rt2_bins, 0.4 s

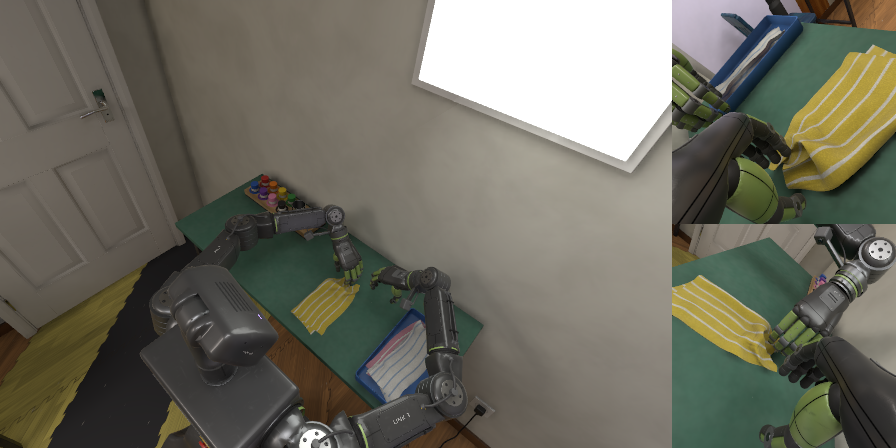R 555 -44 90, 0 14 -99, 0 99 14, 58, tips 14 10 125, 21 83 125, 4 83 126, -13 83 121, -28 85 110. L 546 117 42, 0 0 -100, 29 96 0, 43, tips 15 -18 125, 21 -76 125, 4 -76 125, -13 -77 122, -28 -79 109. Base. Camera -64 -327 1076, 54 43 -72, 66 -75 5

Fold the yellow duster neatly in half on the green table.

0 128 128 128 128 128 128 101 128 128 128 128 128 128 128 128 128 128 128 128 128 128 128 128 128 116 128 128 128 140 128 128 128 128 128 128 128 128 128 128 128 128 128 128 128 128 128 128
